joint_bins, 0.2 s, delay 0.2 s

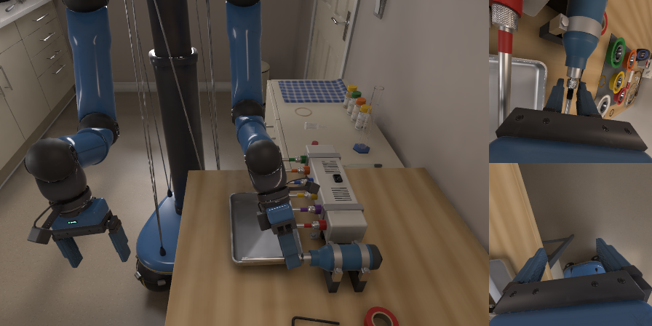R joints 3 34 87 9 -108 -166, 653 -212 956, 21 13 -97, -21 -96 -18, 94. L joints -8 29 82 -14 -75 -89, 729 174 931, 61 15 -78, 79 -16 59, 27. Torso joints 660. Camera 1108 -27 1520, -76 19 -62, 23 97 1

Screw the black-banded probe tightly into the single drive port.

128 128 129 128 128 128 255 128 128 129 128 128 129 72 128
